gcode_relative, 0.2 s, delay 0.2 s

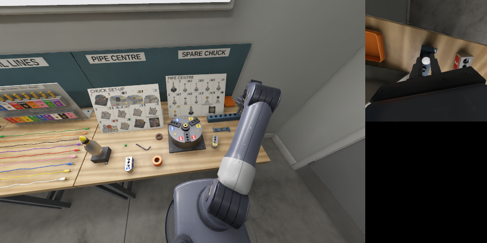R 595 -327 58, -1 0 -100, -85 -52 0, 21. Base. Head -5 50. Camera 18 146 699, 64 -6 -77, -9 -100 0

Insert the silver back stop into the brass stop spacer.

G91 G1 X0.2 Y0.9 Z19.1 A0.0 B0.0 C0.0 S0.0
